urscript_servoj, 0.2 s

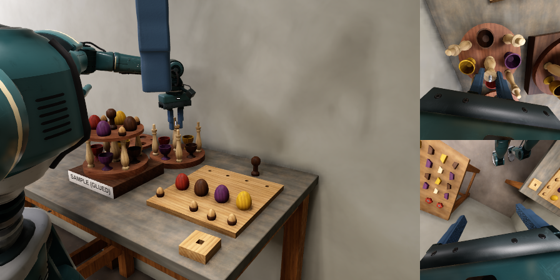R joints 6 134 27 112 -37 97 -146, 298 -291 456, 0 0 -100, 0 100 0, 110. L joints 95 94 -104 84 -90 81 -74, 337 609 130, 0 0 -100, -90 -44 0, 25. Torso joints 463. Base. Camera 303 -603 492, 12 94 -33, 99 -13 -1
servoj([0.0971, 2.3311, 0.4702, 1.9485, -0.6489, 1.7015, -2.5427]) # right
rq_move(0) # right
servoj([1.6593, 1.6407, -1.8113, 1.4743, -1.5644, 1.4200, -1.2829]) # left
rq_move(196) # left
set_torso([0.463])
set_base([0.000, 0.000, 0.0000])

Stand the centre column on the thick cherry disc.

servoj([0.0935, 2.3348, 0.4723, 1.9470, -0.6474, 1.6998, -2.5424]) # right
servoj([1.6445, 1.6344, -1.8228, 1.4650, -1.5577, 1.3935, -1.2873]) # left
rq_move(219) # left
